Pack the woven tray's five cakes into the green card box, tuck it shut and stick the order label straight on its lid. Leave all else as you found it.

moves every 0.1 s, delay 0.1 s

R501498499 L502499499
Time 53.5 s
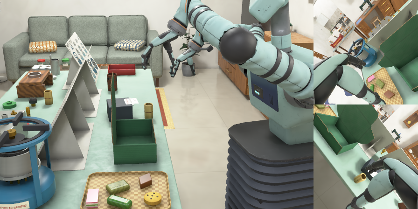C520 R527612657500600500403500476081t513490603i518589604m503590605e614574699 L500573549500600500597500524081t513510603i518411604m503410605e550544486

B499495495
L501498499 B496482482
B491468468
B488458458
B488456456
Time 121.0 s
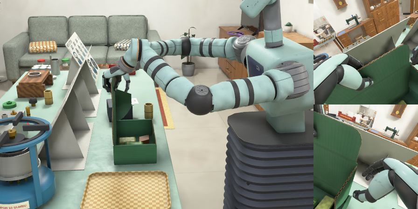C520 R459617617498589454400495495035t513516604i518564606m504564605e532588695 L457604581497593537600500508000t512467604i518456605m503456606e531591517

R503464503t500501500i500497500m500498500 Lt500502500i500498500m499498500
R503463500t500506499i500495499m500497499 Lt500505500i500494500m499493500
R502463500t501513497i500490498m500494499 Lt501510500i500489500m501488499
R501464498501500500500t500501500i500498500m500498500 L501496498t501502500i500497501m502497500
R499467491504499498500t500500501 L502479491t500504500i500494501m502495500
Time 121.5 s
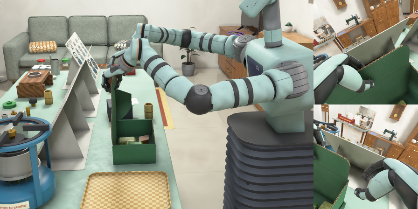C520 R459598620499589454400496494023t513523604i518557605m504560605e532578695 L457604581497593537600500508011t512473604i518450605m501449605e531591517

R497472482507498497500t500504500i500497500m500498500 L502462482t500499500i499501500m501501500
R497481472506498498500t499497501i500501501m500499501 L502462473500499502500
R498489465504499499500 L500471465500498503500t500499500
R498496462 L498485457500498505500m500501500
R498499461t500497500 L496498452500497507500
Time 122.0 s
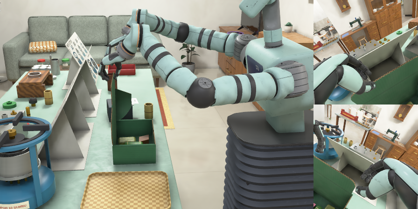C520 R458587609503593462400500491020t513524604i518556605m504558605e526569682 L457589570494593537600503509015t513475604i517447605m503447605e532584512

R498501461 L495506451500497509500
R498500464 L496512453499497509500
R500500478 L497524461499497506500
L499536471
R501499502 L500544481
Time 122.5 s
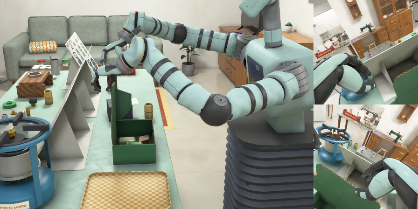C520 R456587590503593463400500492024t513521604i518557606m504558606e521568667 L453594545479591536597517515014t513474604i517448605m503447605e541592495

L501543488
L502526495
L502508499
hold
hold
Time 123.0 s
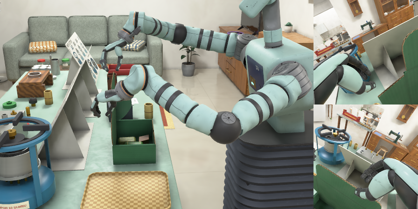C520 R456587590503593463400500492024t513521604i518557606m504558606e521568667 L453611539479591535597517515014t513474604i517448605m503447605e546602491

L501499501
hold
R502499501
R502499502
L502498500500500501500
hold
